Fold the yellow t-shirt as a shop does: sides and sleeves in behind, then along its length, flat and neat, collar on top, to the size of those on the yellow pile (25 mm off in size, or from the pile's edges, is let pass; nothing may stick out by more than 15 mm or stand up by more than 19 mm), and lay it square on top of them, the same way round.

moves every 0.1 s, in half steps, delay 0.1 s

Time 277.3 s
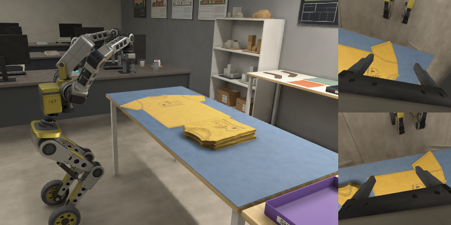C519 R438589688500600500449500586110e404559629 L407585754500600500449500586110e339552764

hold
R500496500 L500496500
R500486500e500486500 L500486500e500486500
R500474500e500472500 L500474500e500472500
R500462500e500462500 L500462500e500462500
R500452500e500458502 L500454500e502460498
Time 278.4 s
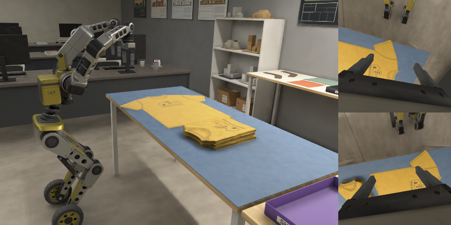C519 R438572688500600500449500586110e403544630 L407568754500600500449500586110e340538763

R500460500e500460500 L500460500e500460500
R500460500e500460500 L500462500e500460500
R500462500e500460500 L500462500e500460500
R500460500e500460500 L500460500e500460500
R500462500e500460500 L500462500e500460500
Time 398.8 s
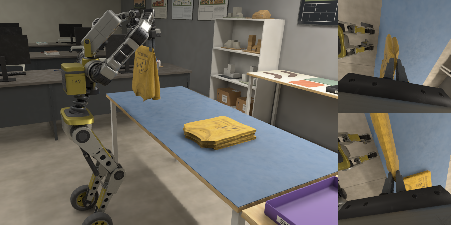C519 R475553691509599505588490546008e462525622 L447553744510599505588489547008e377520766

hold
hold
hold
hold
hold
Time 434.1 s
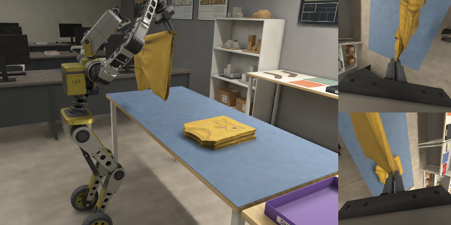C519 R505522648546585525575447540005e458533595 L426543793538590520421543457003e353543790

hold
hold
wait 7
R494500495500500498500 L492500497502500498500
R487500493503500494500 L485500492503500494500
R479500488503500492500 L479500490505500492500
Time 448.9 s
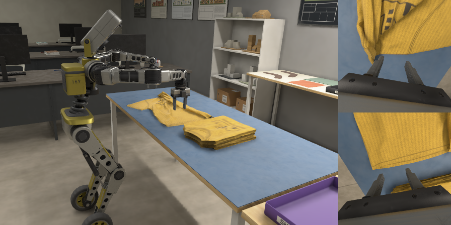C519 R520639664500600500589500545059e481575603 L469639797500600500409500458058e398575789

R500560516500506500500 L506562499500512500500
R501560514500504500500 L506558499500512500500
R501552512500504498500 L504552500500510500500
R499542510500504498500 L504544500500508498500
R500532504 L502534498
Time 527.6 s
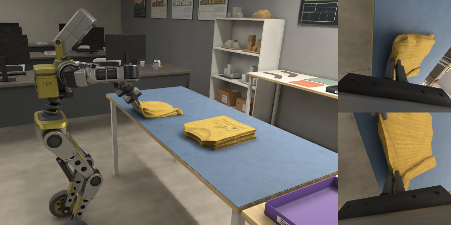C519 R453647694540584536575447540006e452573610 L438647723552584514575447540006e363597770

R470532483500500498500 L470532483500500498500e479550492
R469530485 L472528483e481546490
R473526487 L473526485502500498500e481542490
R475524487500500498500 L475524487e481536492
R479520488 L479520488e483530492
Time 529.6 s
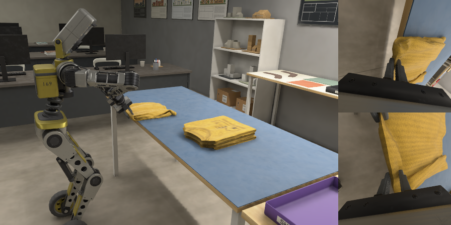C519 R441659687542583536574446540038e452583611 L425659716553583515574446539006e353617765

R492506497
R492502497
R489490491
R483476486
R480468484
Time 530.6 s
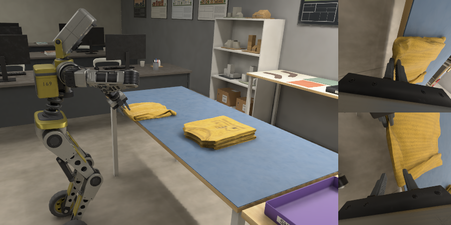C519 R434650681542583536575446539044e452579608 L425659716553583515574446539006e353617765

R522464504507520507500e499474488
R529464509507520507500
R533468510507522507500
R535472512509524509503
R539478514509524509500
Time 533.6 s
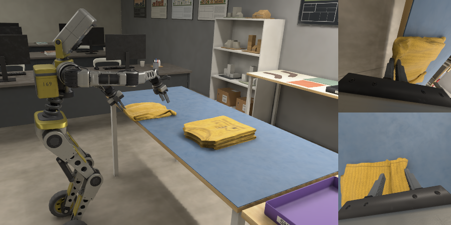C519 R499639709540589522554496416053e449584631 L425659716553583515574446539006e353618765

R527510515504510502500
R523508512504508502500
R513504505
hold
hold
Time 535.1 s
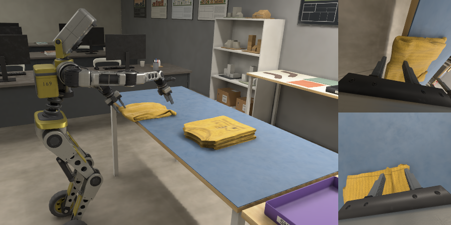C519 R506641713540589522548500412053e445586640 L421658714553583515574446539044e351619765

L480466496e500500500
L486466499
L496466502504506500500
L506466505510512503500
L513466509512516505500
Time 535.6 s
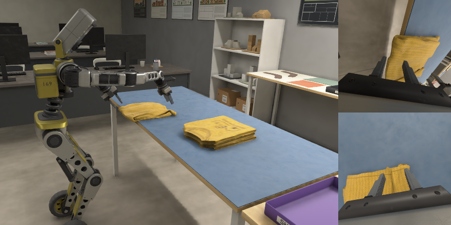C519 R506641713540589522548500412053e445586640 L417649713554583515575445537044e351619765

L519464514512518505500
L524466519513518505500
L530470519513520505500
L532478520513520505500
L530484521513520505500
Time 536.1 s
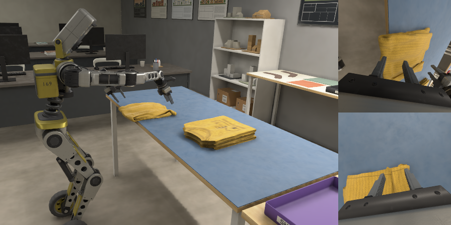C519 R506641713540589522548500412053e445586640 L422640717552584516582446518044e356611767

L530490523515522506500
L531492525515524506500
L533494526515524506500
L535496526517524506500
L537496528517524506500e512474503
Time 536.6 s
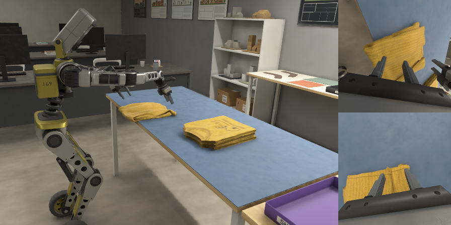C519 R506641713540589522548500412053e445586640 L431637724550585517586450492044e359605769

L537496530517524506500
L539496530517524508500
L541498529517526508497
L543496531517526506500
L543496531517526506500
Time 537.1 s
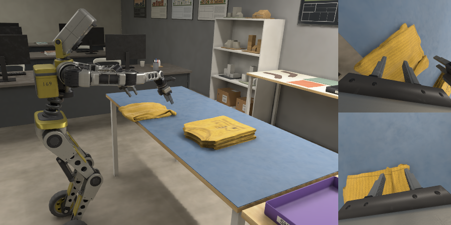C519 R506641713540589522548500412053e445586640 L442636732548585519584460464042e362599769

L543498531517526506500
L543500531517526506500
L545500531517524506500
R500502502500500500503 L545500529515522506500
L547502529513520505500
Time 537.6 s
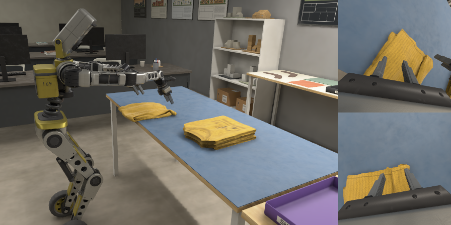C519 R506641713540589522548500412053e445586640 L454635740548585522575474439041e367595767

R500504500500500498500 L547506531514518503500
R502506498 L549508529514518503500
R502508498502500498500 L547510529514518503500
R502508500502500496500 L545512529514518503500
R502508500502500496500 L543512529512516503500
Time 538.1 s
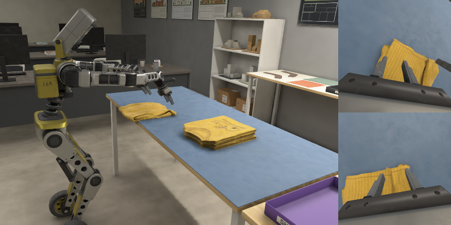C519 R506643713541588522548500412056e445587640 L467637749548585524563486424041e374593762

R502510500502500496500 L541512527510516503500
R504510500502500496503 L540514524512516503500
R504510500502500496500 L536516522512514503500
R502510500502500496500 L534516520510512503500
R502510500502500496500 L530518517506508503500
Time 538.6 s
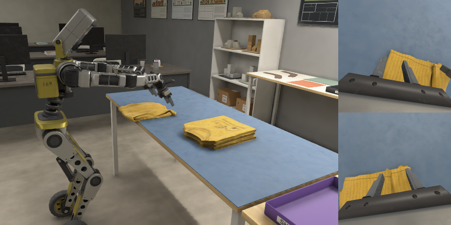C519 R507645713544586524548500412059e446588638 L478641756548584525551497414041e381593756

R502510502500500496500 L527520515504504500500
R502508500500500496500 L523526512502502500500
R500506500 L521532510
R502506500502500498500 L519532510
L517526508
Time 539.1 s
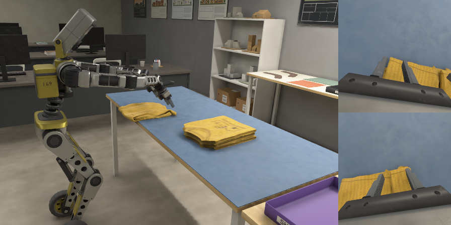C519 R507647713547585525548500412059e446590637 L485648760548584526547500412041e387595747

R500502500500500498500 L510516505
hold
hold
hold
R500508498 L500506500
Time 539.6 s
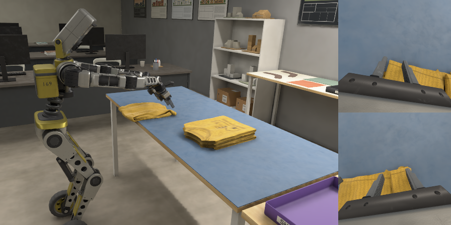C519 R507648713548584526548500412059e446590637 L487651761548584526547500412041e390596742

R500514498 L500514500
R500522500 L500522498
R500526500 L500524498
R498528500 L498526498
R500526500 L498526500
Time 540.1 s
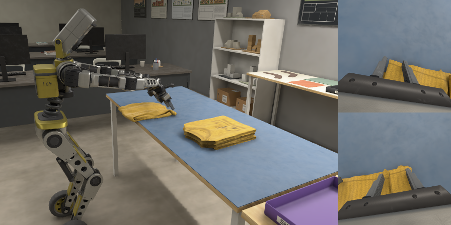C519 R507652713548584526548500412059e445592637 L487656761548584526547500412041e390597740

R500522500 L500522500
R500518500 L500518498
hold
R500502500
hold
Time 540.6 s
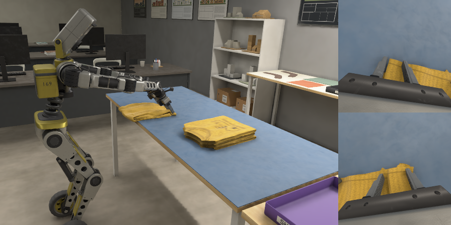C519 R507658713548584526548500412059e444595639 L487660760548584526547500412041e391600738

R500500500500500500493
R500500500
hold
hold
R502500500500500500494
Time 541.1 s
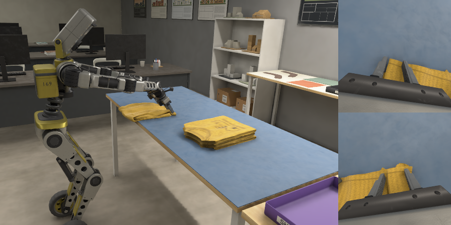C519 R507658713548584526548500412052e444595638 L487660760548584526547500412041e391600738

hold
hold
R500500500500500500494
hold
hold
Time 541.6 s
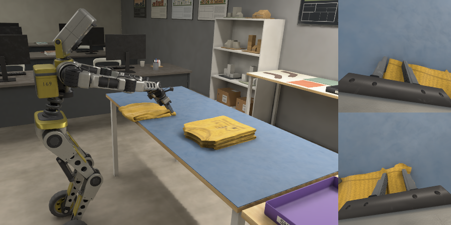C519 R507657713548584526548500412040e444595638 L487660760548584526547500412041e391600738

R500502500500500500494 L500504500500500500494
hold
L498506502
hold
hold
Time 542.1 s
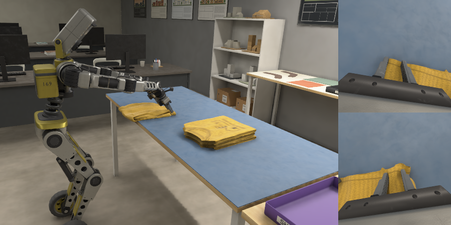C519 R507658713548584526548500412034e444595638 L487660760549583526547500412035e390600738

hold
R500500500500500500503
hold
R502500500500500500497 L498504502
hold
hold
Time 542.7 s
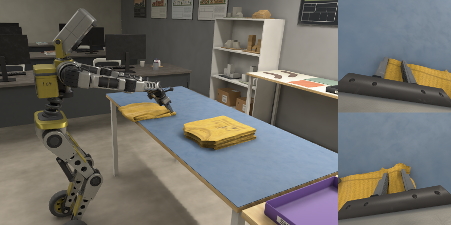C519 R507658713548584526548500412034e445595638 L487660760549583526547500412035e390600738

hold
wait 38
R500500500500500500494 L498504502500500502490
L498504502500500502490
hold
L498504502500498502503
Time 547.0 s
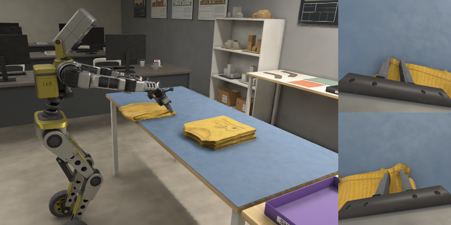C519 R507657713548584526548500412028e445595638 L487660760549584525547500412026e390600738

R500502500500500500494 L498504502500498502496
hold
hold
R500500502
R500500502500500502493 L498504502502500500493
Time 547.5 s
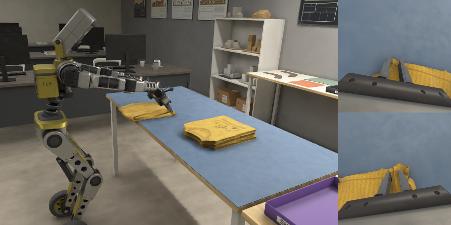C519 R507658713548584526548500412022e445595638 L487660760548584526548499412022e391599738

hold
hold
hold
R500500500500500500492 L498504502500500502492
R500500500500500500492 L498504502500500502492
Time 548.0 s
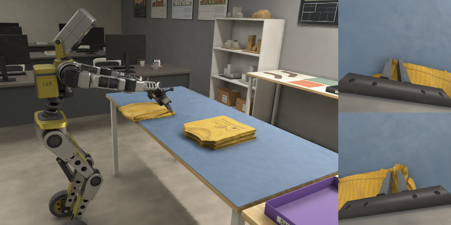C519 R507657713548584526548500412008e444595639 L487660760548584526548500412005e390600738

L500504502500500500495
hold
hold
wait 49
R502504502
hold
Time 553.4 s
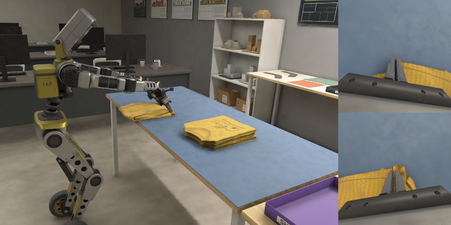C519 R507657713548584526548500412008e444595638 L487660760548584526547500412003e390600738

hold
hold
hold
R500498498 L498500502
R503492494 L498494504
R505488492 L498488504
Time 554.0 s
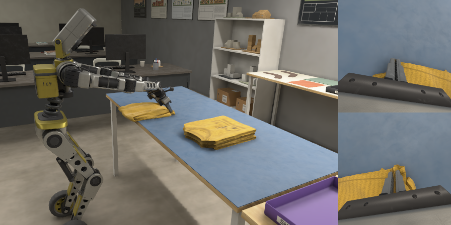C519 R507657713548584526548500412008e444595639 L487660760548584526547500412003e390600739

R505486490 L498482504
R505484490 L497480506
R505484490 L497480506
R505488492 L498484504
R505490494 L500488504
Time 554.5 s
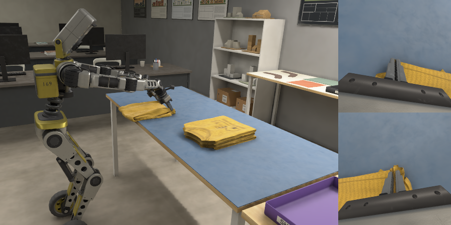C519 R508654710548584526548500412008e446593635 L486656761548584526547500412003e389598742

L500494502
hold
R500500498 L500500502
hold
hold
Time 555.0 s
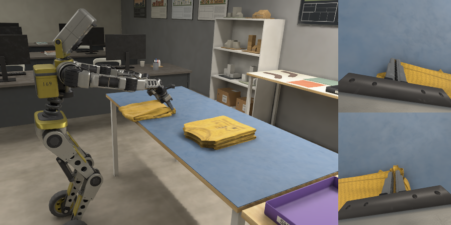C519 R509652710547584526548500412008e447592635 L486654762548584526547500412003e389597743

hold
B501500500
B510500500
B525500500
L502504502500500502500 B539500501
B545500501
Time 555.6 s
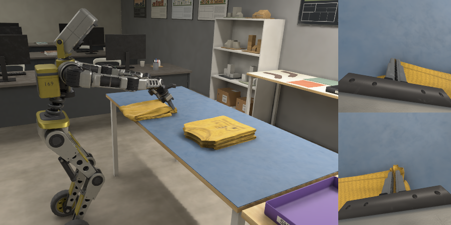C519 R513652712548584526548500412008e451592637 L490653764549583526547500412003e393597745

B542500501
B529500500
hold
hold
hold
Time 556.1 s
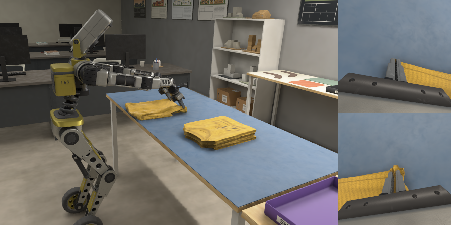C519 R529653721547584526548500412008e467592645 L507655773547584526548500412003e409597753

L500502502
hold
hold
hold
R500500500
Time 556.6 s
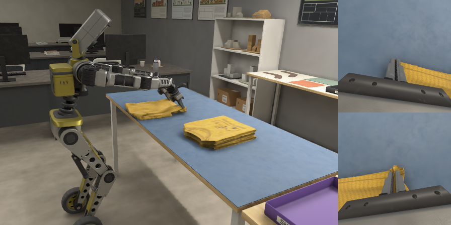C519 R528652720547584526548500412008e466592645 L505654772548584526548500412003e408597753

hold
R496500498 L496500500 B501500500
R494500497 L494500497 B502500500
R494500495 L492502497 B504500500
R492500495 L490500497 B505500500
R488500495 L488500495 B507500500
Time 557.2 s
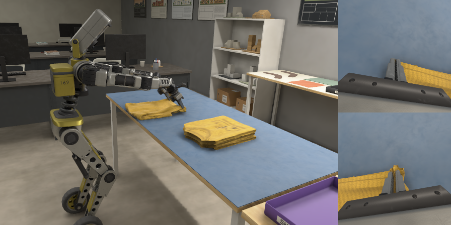C519 R528652720547584526548500412008e467592644 L505654772548584526548500412003e407597755

R487500493 L487500493 B508500500
R485500490 L485502492 B509500500
R483502490 L483500492 B509500500
R481500490 L481498492 B510500500
R479500488 L479500490 B512500500
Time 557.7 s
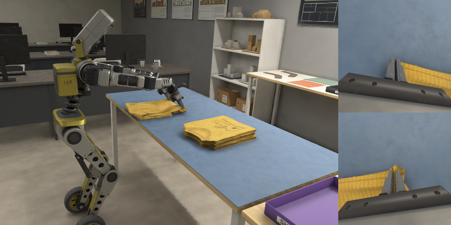C519 R528652720548584526548500412008e473592641 L505654772548584526548500412003e407598763

R479500488 L477502488 B513500500
R477502488 L477502488 B513500500
R473500485 L473500487 B514500500
R473500485 L473500487 B515500500
R473502485 L473502487 B515500500
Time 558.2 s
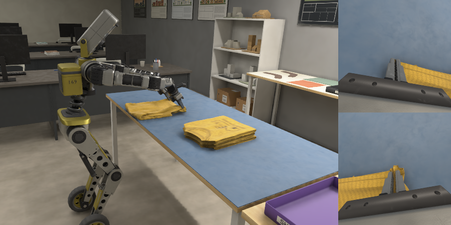C519 R528652720548584526548500412008e480591638 L505654772548584526548500412003e408599772

R471502485 L471502485 B516500500
R471500485 L469500485 B516500500
R471500485 L469500485 B517500500
R470500483 L471500485 B517500500
R472500483 L471500485 B517500500
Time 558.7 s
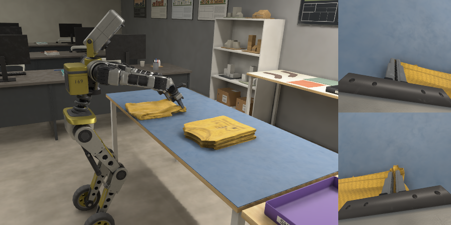C519 R528652720548584526548500412008e489591636 L505654772548584526548500412003e411599781

R471502485 L469500485 B516500500
R470502483 L469500485 B516500500
R470500483 L471500485 B517500500
R471500485 L471502485 B517500500
R473502485e501492488 L471502487 B516500500
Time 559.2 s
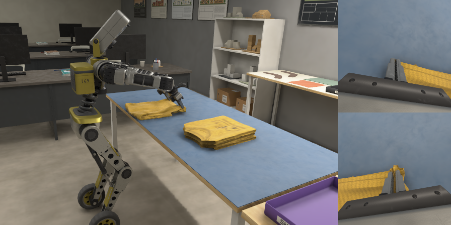C519 R527652720548584526548500412008e497591635 L505654772548584526548500412003e414600789

R473500485 L473500485 B515500500
R475498485 L473498487 B514500500
R475500485 L475500487 B514500500
R475500487 L477500488 B514500500
R479500488 L477500490 B513500500
